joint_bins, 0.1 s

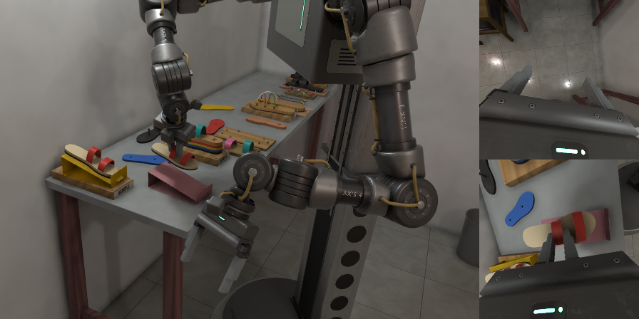R joints 81 -6 -131 92 -76 -1 141, 388 -142 138, -9 -44 -89, -78 59 -22, 17. L joints -18 19 5 124 -16 -82 -127, 382 398 142, 43 26 -87, 53 -85 0, 100. Torso joints 874. Base. Camera 504 1017 690, -24 -87 -44, -97 22 8

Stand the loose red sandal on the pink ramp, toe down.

123 125 126 122 129 127 129 34 128 128 128 128 128 128 128 232 128 128 128 128
